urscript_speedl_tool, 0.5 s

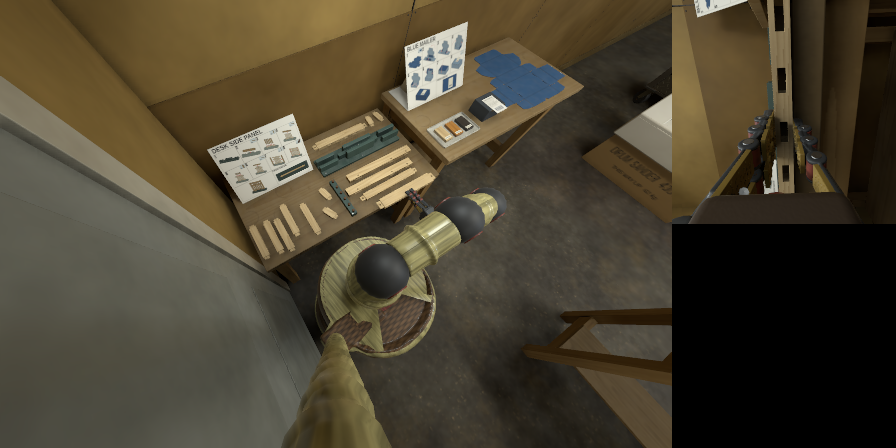R 386 1028 605, -52 1 85, 1 100 0, 20. Base. Camera 1041, 0 92 39, 100 0 0

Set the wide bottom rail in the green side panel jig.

speedl(in_tool([0.031, -0.199, 0.047, -0.29, -0.49, 0.39]), a=5)
rq_move(236)
set_base([0.000, 0.000, 0.000])
